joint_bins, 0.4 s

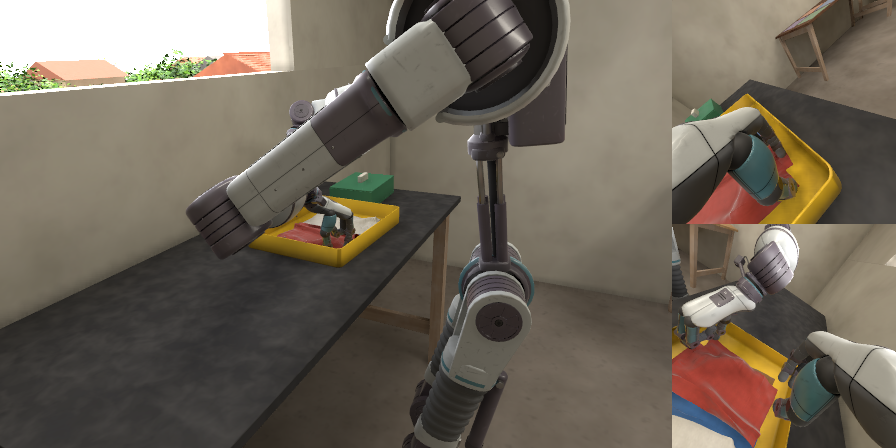R joints 39 71 -44 97 107 -64 -67, 547 -426 152, 0 0 -100, 24 97 0, 29, tips 21 34 153, 30 83 154, 6 83 154. L joints 61 6 -92 92 80 -56 -43, 356 -299 31, -2 -1 -100, 53 85 -2, 24, tips 22 -27 153, 22 -88 155, 9 -55 92. Torso joints 570. Base. Camera -16 906 565, 28 -90 -35, -96 -29 -3

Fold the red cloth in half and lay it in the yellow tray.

128 128 128 128 128 128 128 61 128 128 128 128 128 128 128 128 128 127 128 128 127 128 128 127 50 128 128 128 128 128 128 128 128 128 128 128 128 128
